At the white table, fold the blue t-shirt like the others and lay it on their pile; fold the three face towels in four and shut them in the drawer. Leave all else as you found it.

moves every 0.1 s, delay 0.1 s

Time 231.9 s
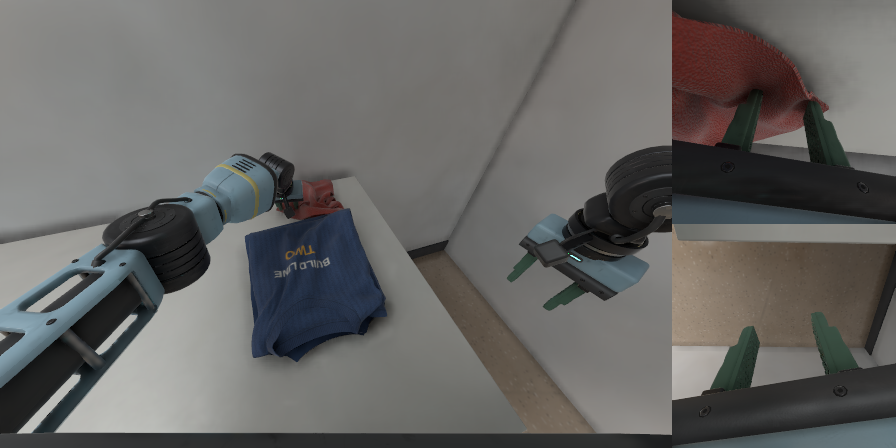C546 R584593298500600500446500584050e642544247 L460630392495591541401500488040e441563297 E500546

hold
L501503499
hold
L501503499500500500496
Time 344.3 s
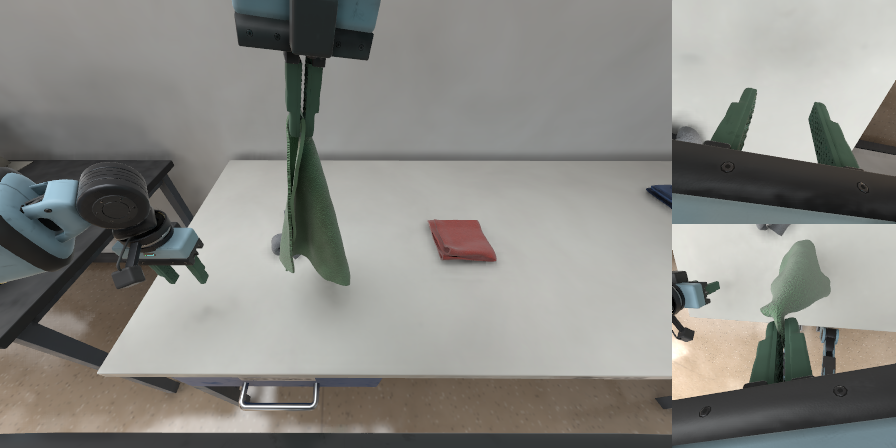C546 R489532317485599508597513521004e568499286 L425606309500600500400500499051e367549259 E500546

R485501497498515502500
R485500498498515501500
R487502497498515501500
R496509497497511501500
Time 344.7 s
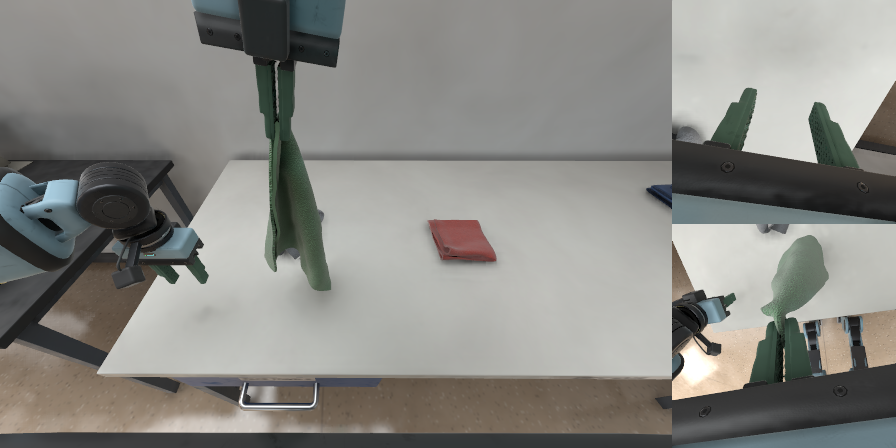C546 R483532316485598509599515498004e562497285 L425606309500600500400500499051e367549259 E500546

R506517496497506500500
R512521497496504500500
R513521497496504499500
R512521496496504499500
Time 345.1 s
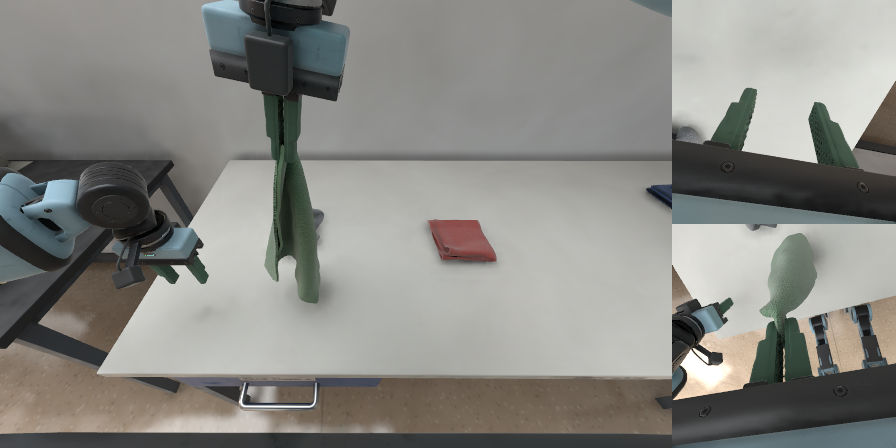C546 R485539314485599506598515488004e564499286 L425606309500600500400500499051e367549259 E500546

R512521496497503500500
R515522497498502500500
R519522498
R520523498
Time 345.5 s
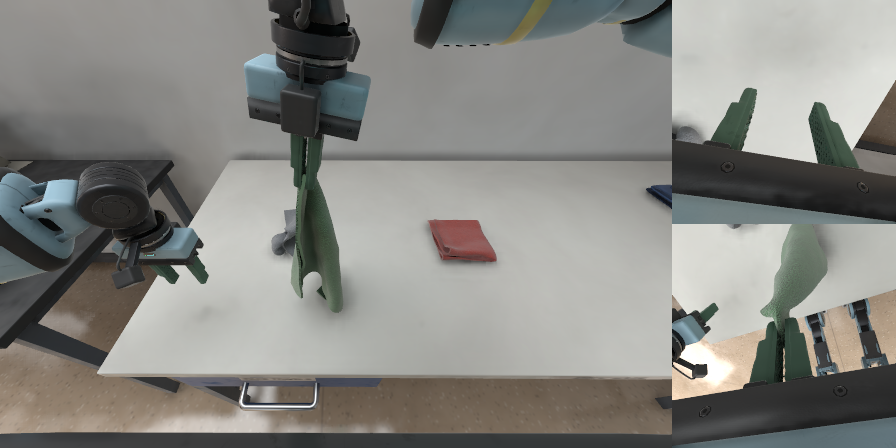C546 R491549313486599502598514484004e571503288 L425606309500600500400500499051e367549259 E500546

R520523497499500500500
R520523497
R520523498e521507499
R520523498
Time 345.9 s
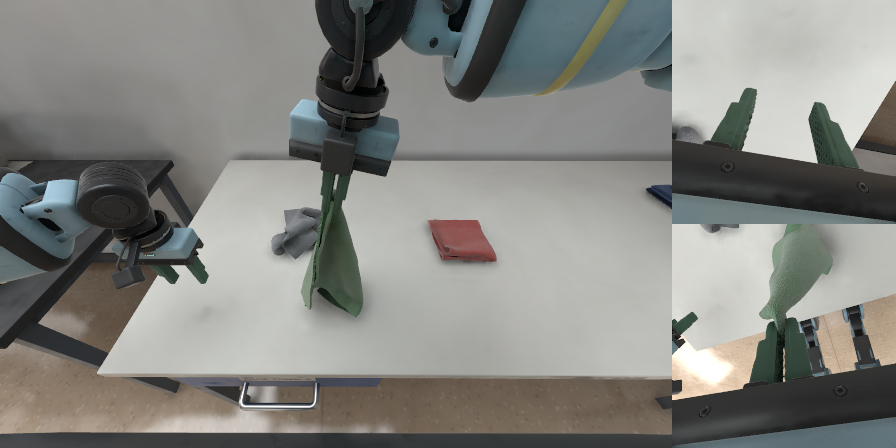C546 R500559312486599502598514484004e580507289 L425606309500600500400500499051e367549259 E500546

R520522497
R520523497499500500500
R520523498
R520523498
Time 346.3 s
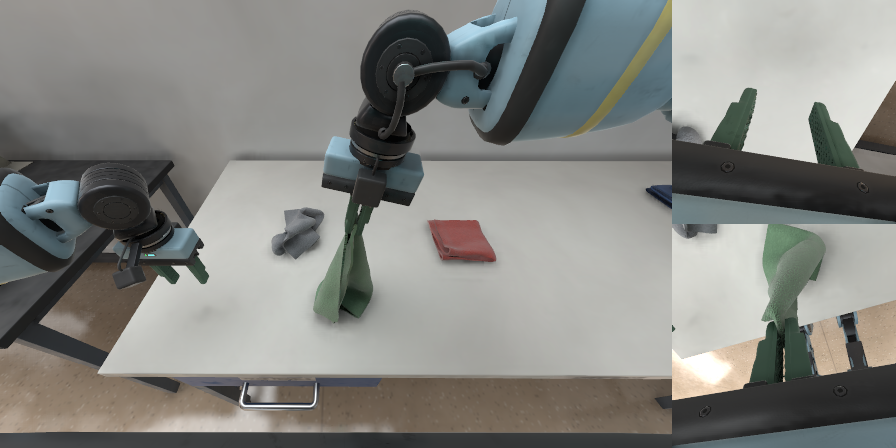C546 R509569311486599501598514484004e589512289 L425606309500600500400500499051e367549260 E500546

R520522498
R520523498499501500500
R520523498
R521523498
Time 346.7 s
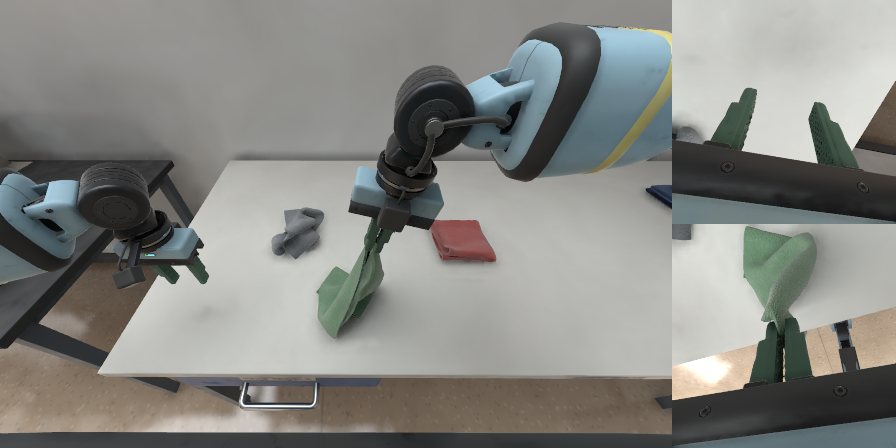C546 R517579310486599500598514483004e597517288 L425606309500600500400500499051e367549260 E500546

R521524498500500501500
R521523499500500502500
R522524499500500502500e523513490
R522524499500500502500e520512490
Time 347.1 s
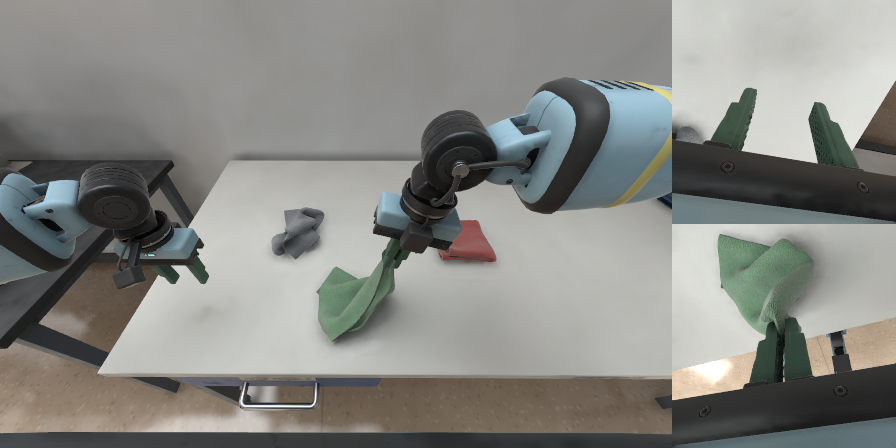C546 R526589309484599500597516484004e606523285 L425606309500600500400500499051e367549259 E500546

R522524499500501502500
R521523499500501502500
R522524499500500502500
R522523499500500502500
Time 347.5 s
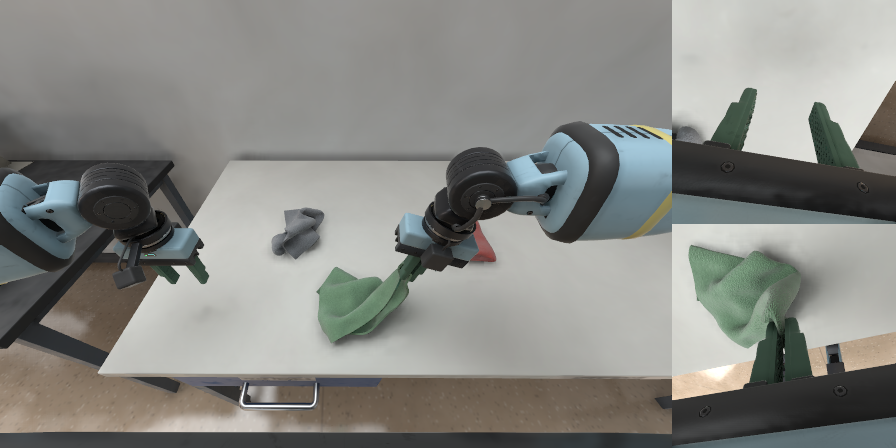C546 R537601309481598500597519484004e617531280 L425606309500600500400500499051e367549260 E500546

R522524499500501502500
R521524499500501502500
R521524499500500503500
R522523499
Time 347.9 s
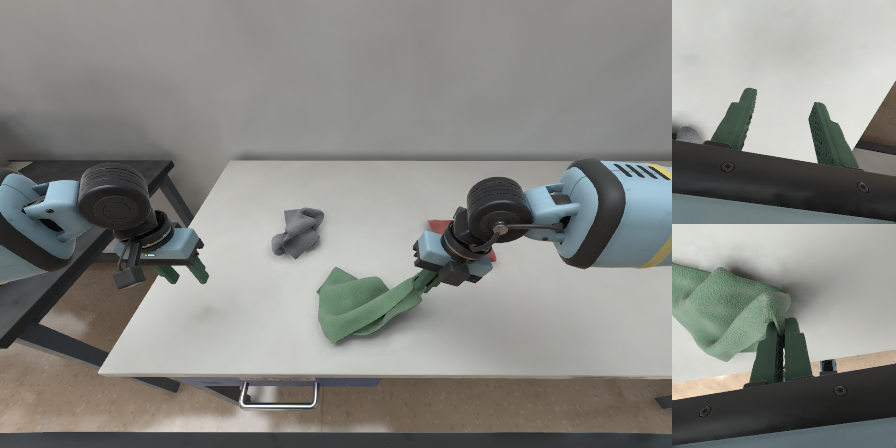C546 R545610308478598500596521483004e623536275 L425606309500600500400500499051e367549260 E500546

R522523499501500502500e514510485
R522524499501500502500e512509486
R520522499500500502500
R513514499
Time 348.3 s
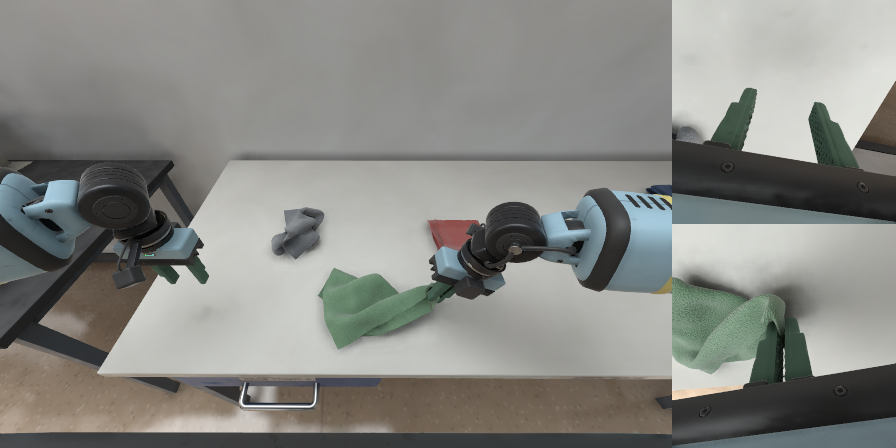C546 R555621307475597500596525484004e630542268 L425606309500600500400500499051e367549259 E500546

R504504500500501501500
hold
hold
R500500500 L512501497500508500500
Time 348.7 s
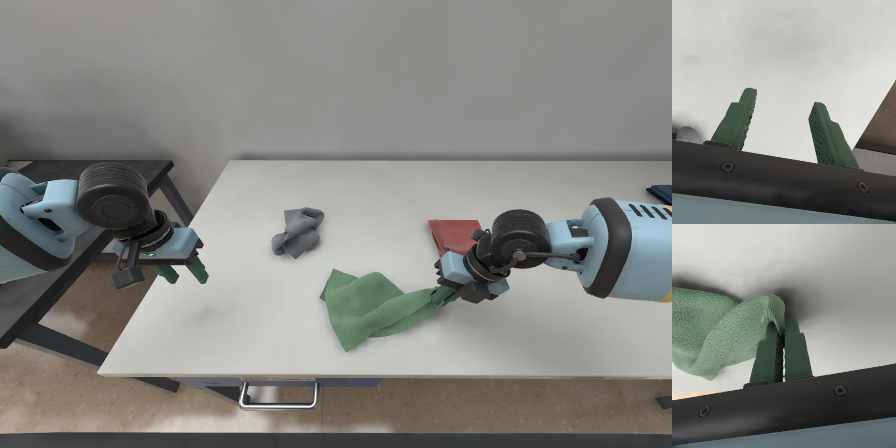C546 R557622307474597500595525483004e631543267 L425606309500600500400500499051e367549259 E500546

L524502494500516500500
L530502492500519500500
L530502492500519500500
L529502492500519500500
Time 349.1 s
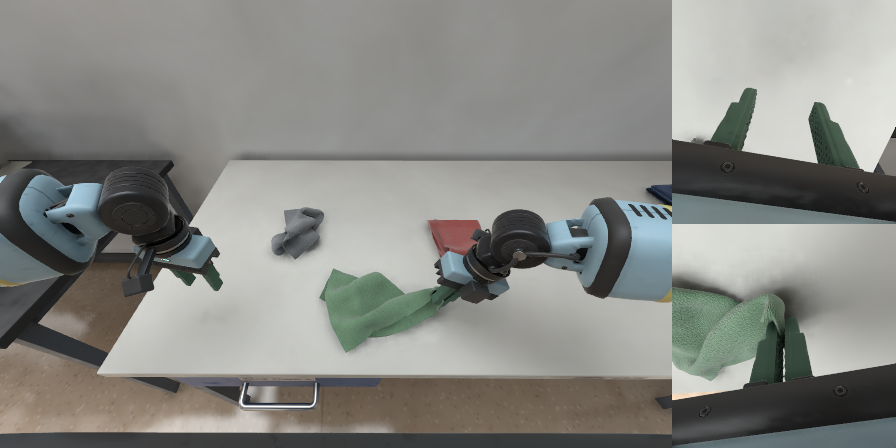C546 R557622307474597500595525483004e631543267 L435607307500600500402500521051e370550264 E500546

L529502492500519500500
L529502493500519500500
L528502493500519500500e517499518
L529502492500519500500
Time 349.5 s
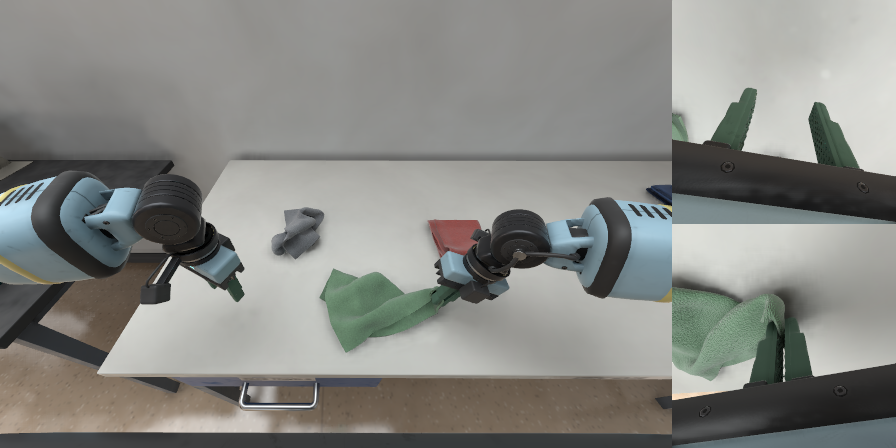C546 R557622307474597500595525483004e631543267 L447608304500600500412500548051e376552272 E500546

L529502492500519500500
L529503492500519500500
L529502493500519499500
L529502493500519499500
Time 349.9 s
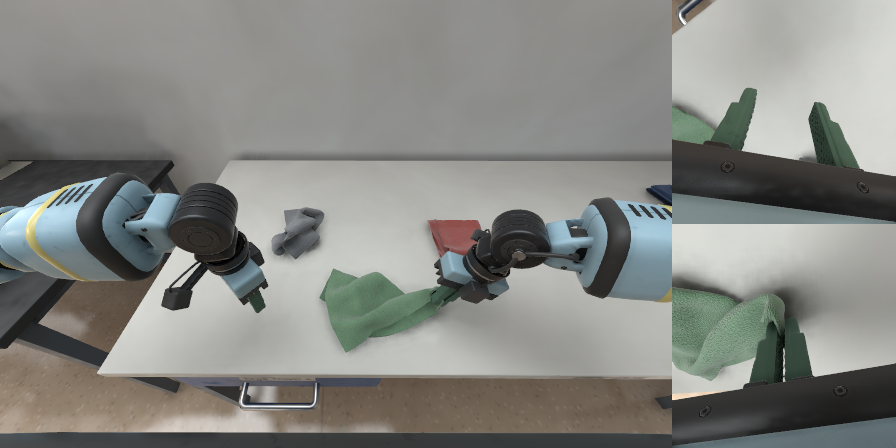C546 R557622307474597500595525483004e631543267 L460609300500600500429500571051e385552280 E500546

L529502493500519500500
L529502492500519500500
L529502492500519500500e525500515
L529502492501519500500e527497515
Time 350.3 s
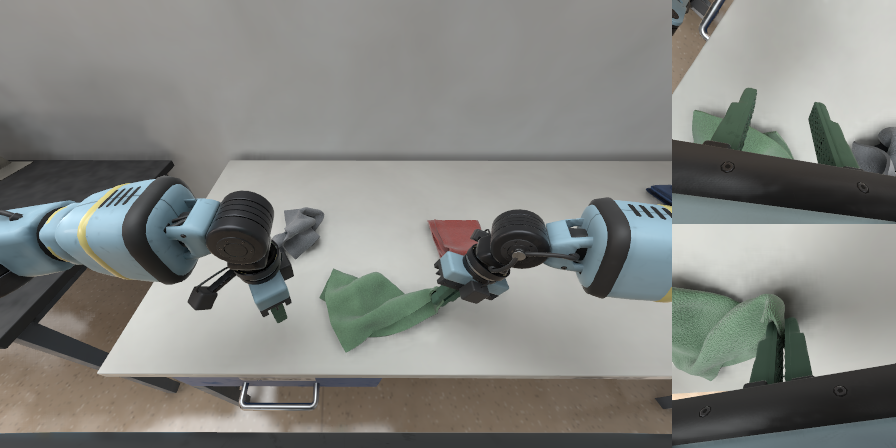C546 R557622307474597500595525483004e631543267 L472610297500600499452500588051e395554287 E500546

L530502493501519500500
L529502492500519500500
L529502492500519500500
L529502492500519500500
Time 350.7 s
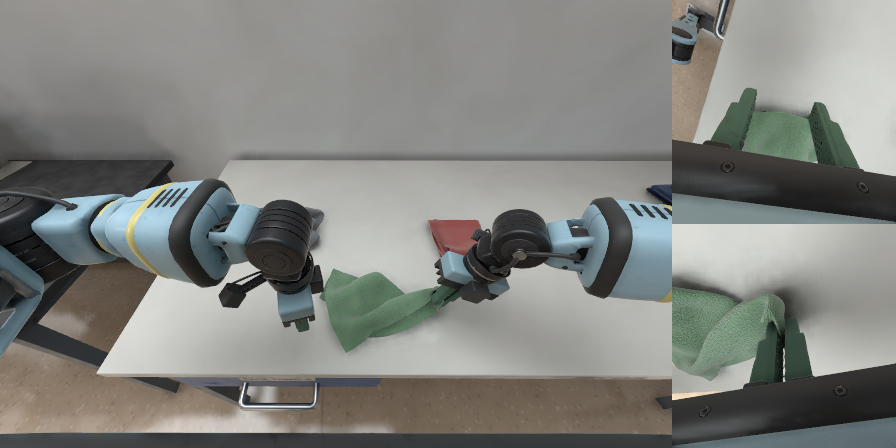C546 R557622307474597500595525483004e631543267 L485610294500600500479500598051e406553293 E500546

L529503493500518499500
L526508496500515499500
L524513498500512500500
L523516500500511500500
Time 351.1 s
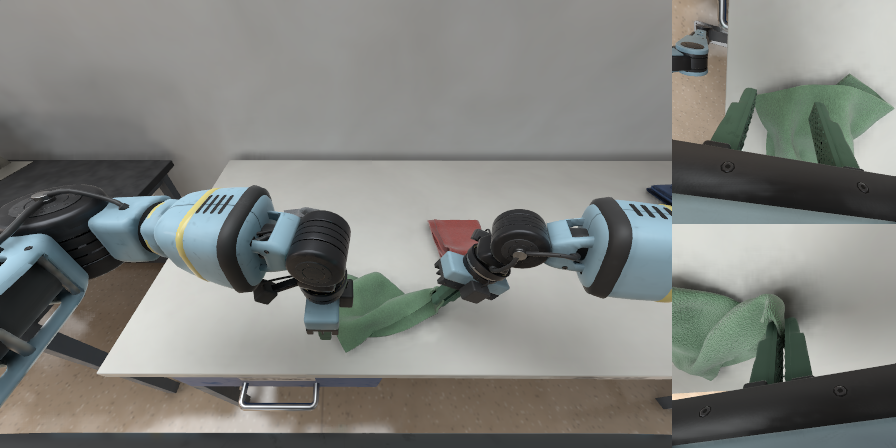C546 R557622307474597500595525483004e631543267 L496613292500600500504500600051e418555297 E500546

L523516500500511500500
L523516500500511500500
L522515500500510500500
L513509500500506499500
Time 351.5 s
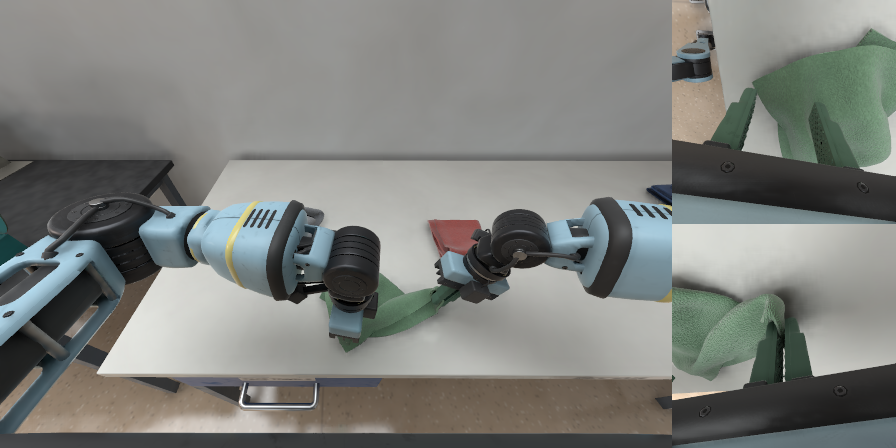C546 R557622307474597500595525483004e631543267 L506620292499600500520500598051e429559298 E500546

L505503500
hold
L500500500
L499502500501500500500
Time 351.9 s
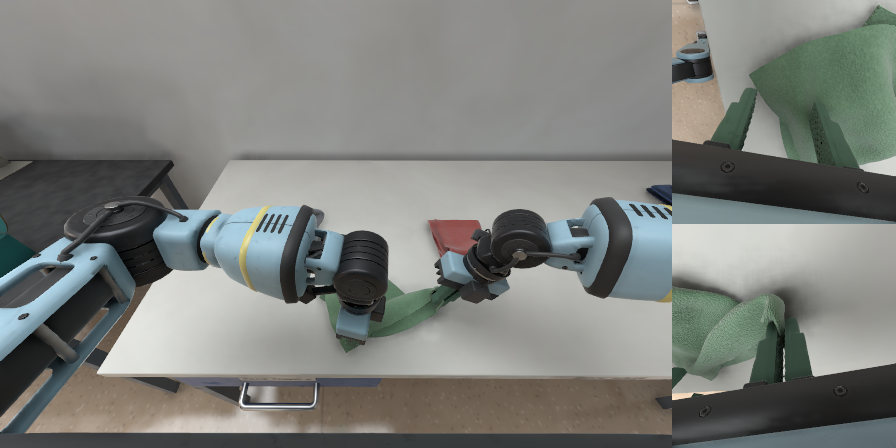C546 R557622307474597500595525483004e631543267 L509621292500600500523500597051e432560298 E500546

L496509501504499499500e496499500
L493516502507498499497e493502499
L492519503509498498500
L492518502509498498500
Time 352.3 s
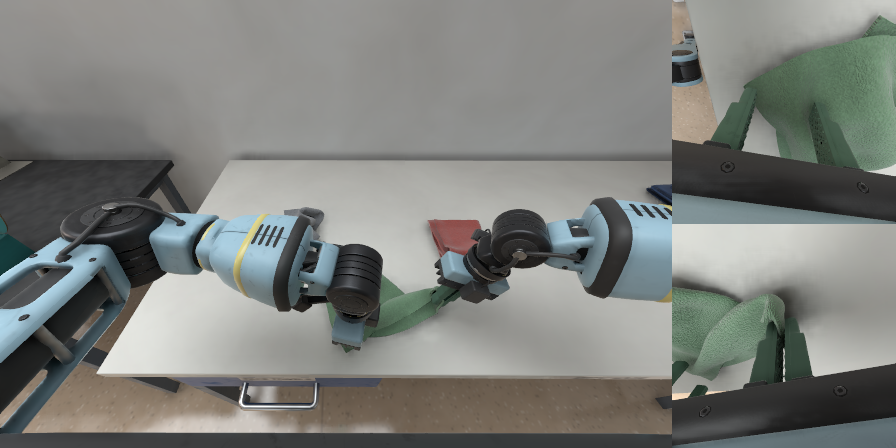C546 R557622307474597500595525483004e631543267 L507626293501600507522493597051e431561298 E500546

L495511501
L499504500
hold
hold
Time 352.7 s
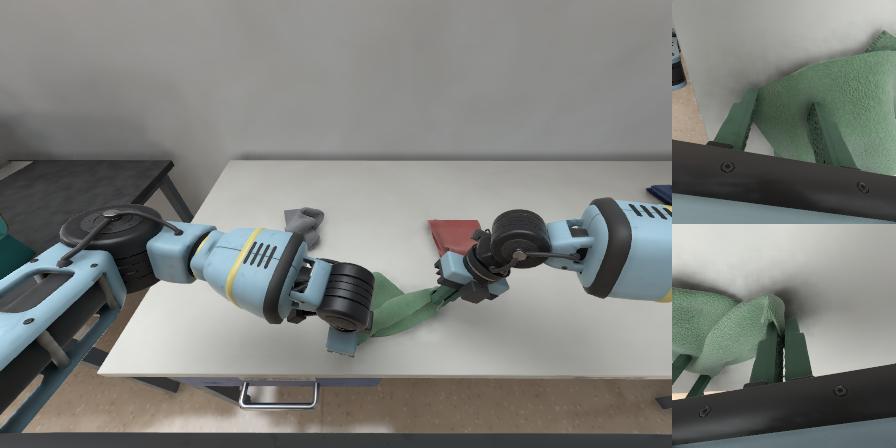C546 R557622307474597500595525483004e631543267 L505630293503599513520487597048e428563297 E500546

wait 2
L498502497
L497502494501500500500
L497502491
L497502490
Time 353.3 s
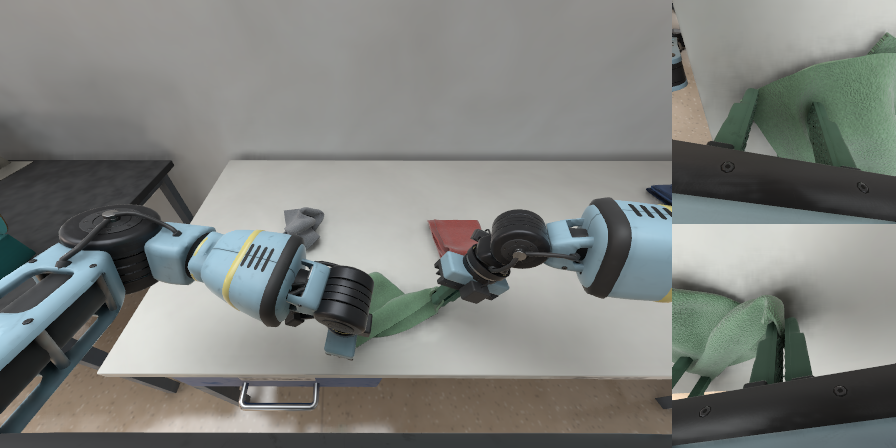C546 R557622307474597500595525483004e631543267 L505630291503599514520486597048e428563297 E500546

L496502491
L496502491
L496503491
L497503491
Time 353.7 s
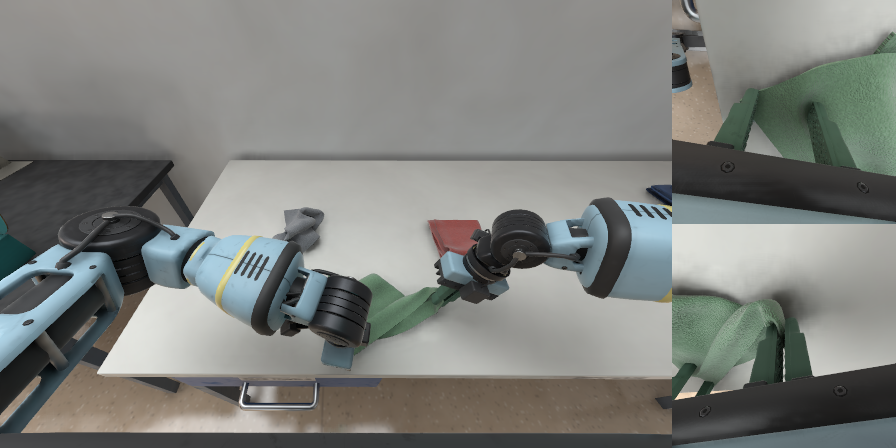C546 R556622307474597500595525483004e631543267 L504629288504599514520485597048e427564297 E500546

L497502494
hold
hold
hold
L499504499496500502500
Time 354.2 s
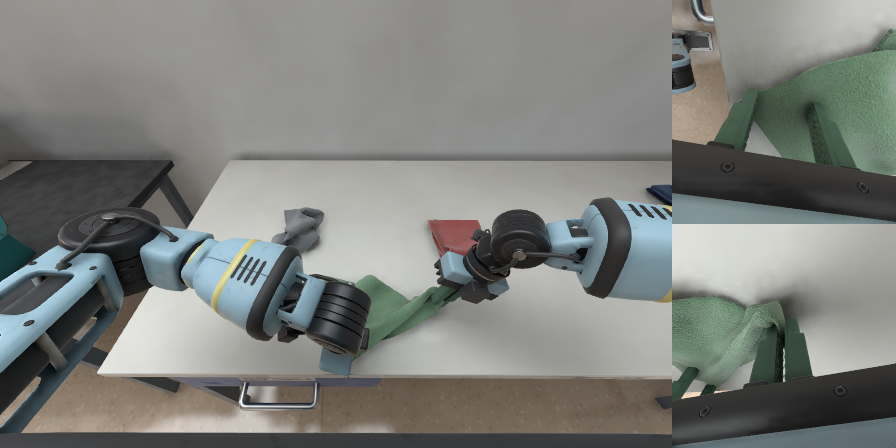C546 R556622307474597500595525483004e631543267 L503629286504599514520486597048e427564297 E500546

L499505499492500502500
L499506500490500502500
L499506500491500502500
L499505499494500502500
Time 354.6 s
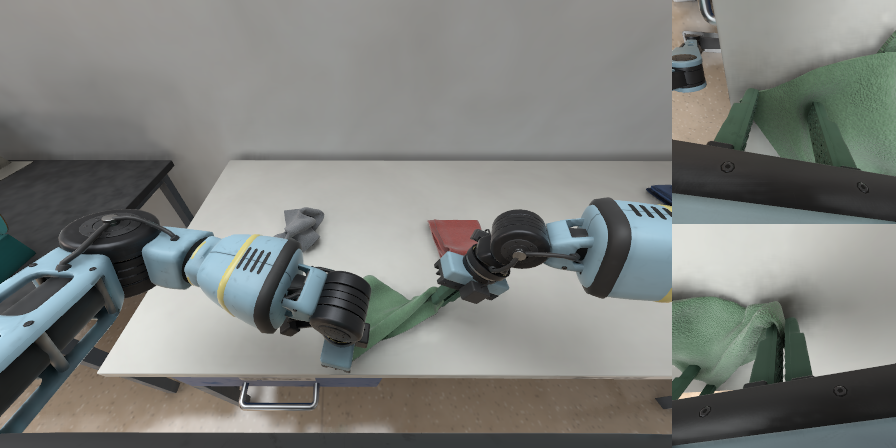C546 R556622307474597500595525483004e631543267 L503630286502600505520495598048e427565296 E500546

hold
hold
L499504499503500500500
L499503499507500499500
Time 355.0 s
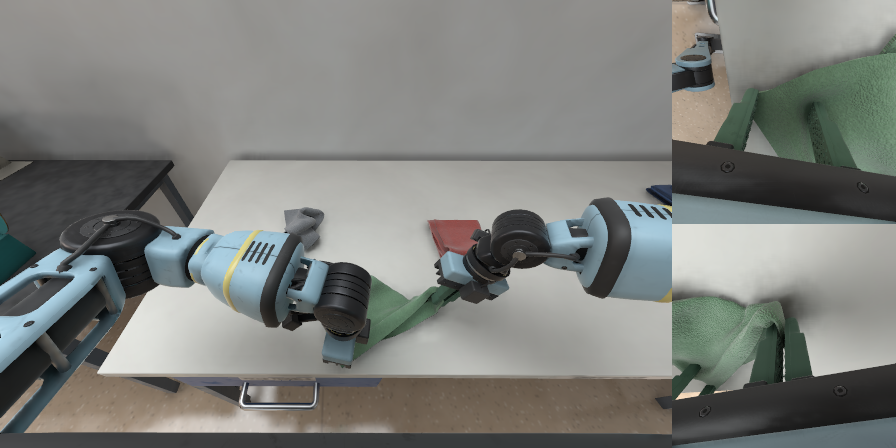C546 R557622307474597500595525483004e631543267 L503630286501600501520499598048e427565296 E500546

L499501500509500499500
L499500499509500499500
L499501499506500499500
hold
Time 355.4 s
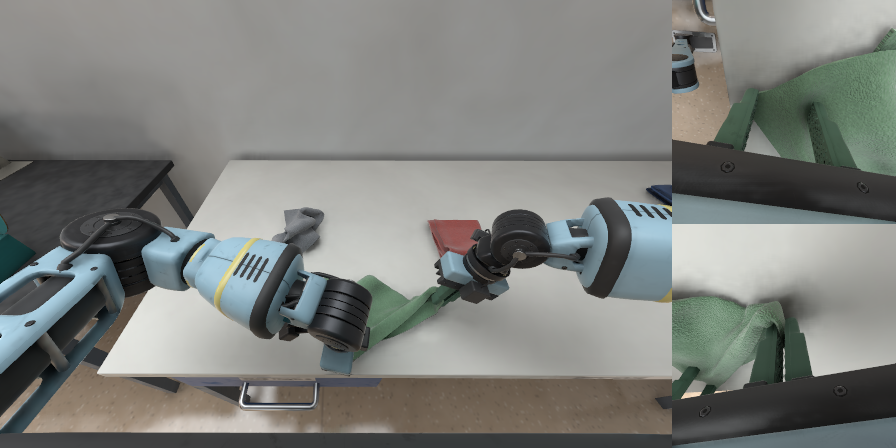C546 R556622307474597500595525483004e631543267 L503629286503599515520485597048e427564297 E500546

L499502500
hold
R500499500500499500500
R499494500501494501500
R497488501502489502500
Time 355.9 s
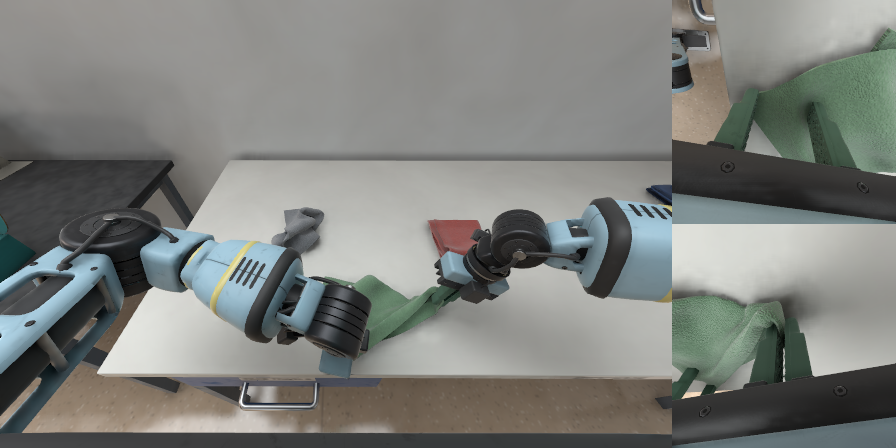C546 R556622307474597500595525484004e631543267 L503629286504599515519484597048e427564297 E500546

R496485501503487503500
R496484500503487503500
R497485500503486503500
R497485500503486503500
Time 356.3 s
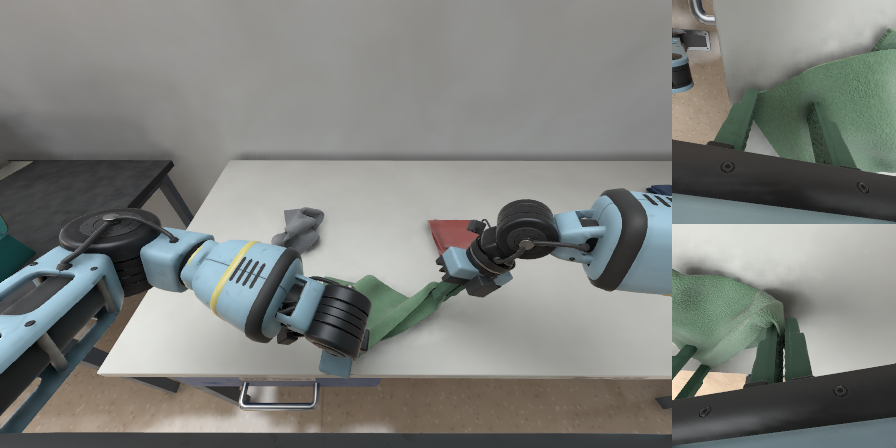C546 R555615307471596498596529504004e632541266 L503629286504599515519484597048e427564297 E500546

R497485500503486503500
R496485500502486502500
R496485501502486502500
R496486500503486503500e498494501
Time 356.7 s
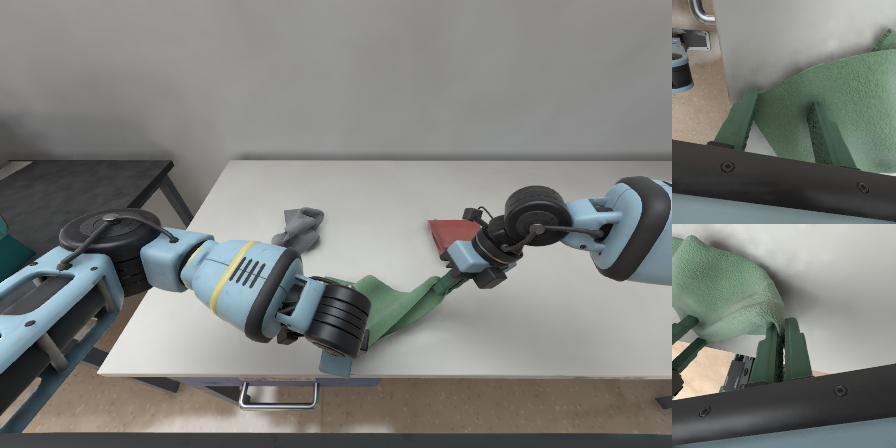C546 R553609307468595495591532525004e631540266 L503629286504599515519484597048e427564297 E500546

R495487500504486503500
R494488500506485503500
R494490500506485503500
R494489500506485503500
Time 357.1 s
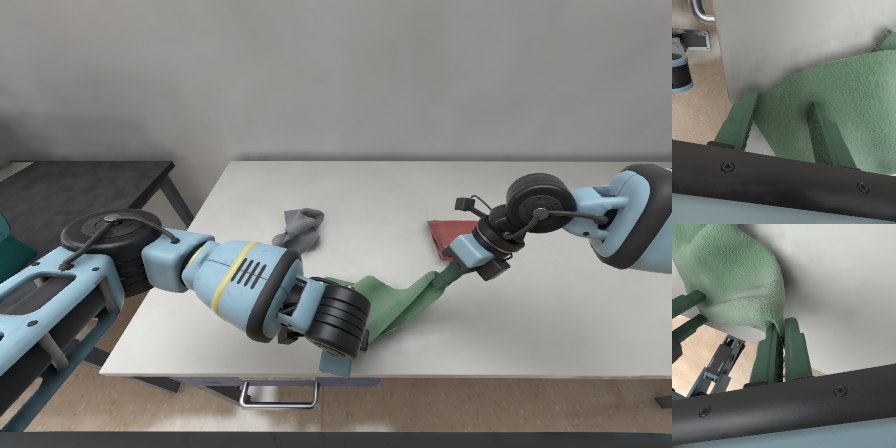C546 R551605308465594494584534543004e631539266 L503630286504599515519484597048e427565297 E500546

R494489500506484503500
R493489500506484502500
R493489500506485502500
R493489500506485503500
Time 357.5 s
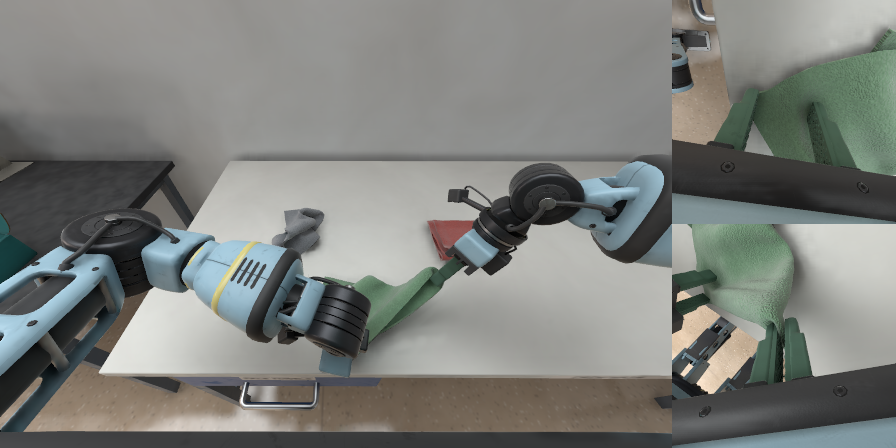C546 R549600308463593494570532564004e631539266 L503630286504599515519484597048e427565297 E500546

R494489500506484503500
R494490500506484503500
R494489501506485503500e497495503
R494489500506485503500
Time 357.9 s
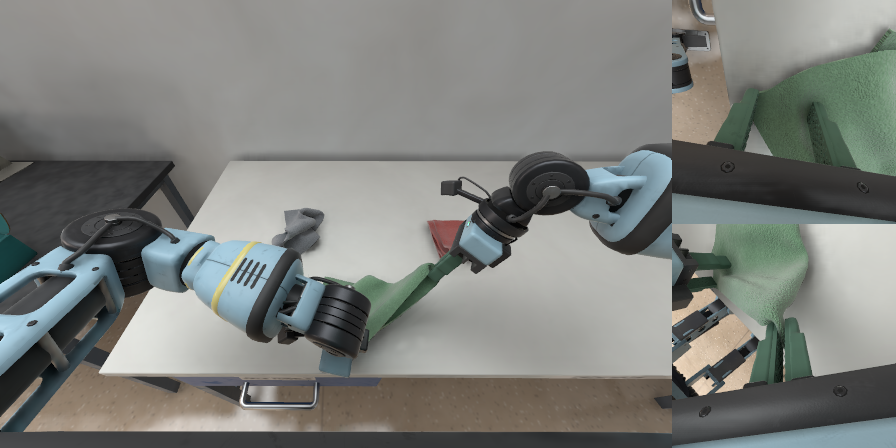C546 R546596308461592493552528581004e630538267 L503630286504599515519484597048e427565297 E500546

R493489500506485503500
R493489500506485503500
R496494500504491502500
hold
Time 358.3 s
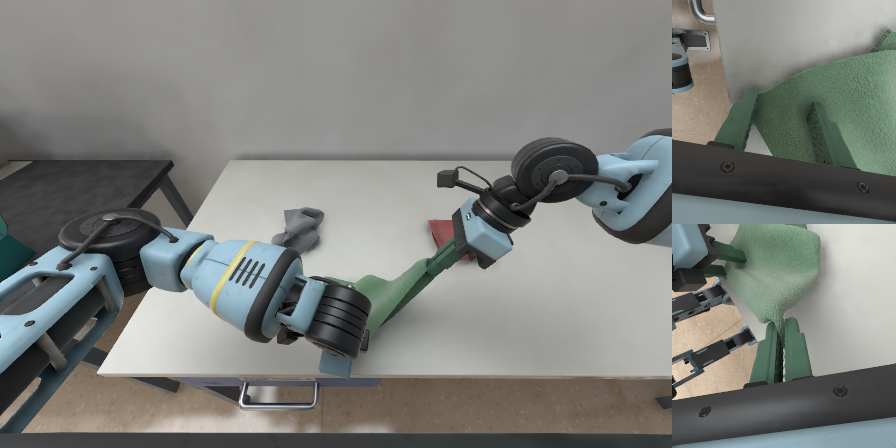C546 R543590307459591492532522592004e629536268 L503629286504599515519484597048e427564297 E500546

hold
hold
L499504500496500502500e501498501
L499505500491500502500
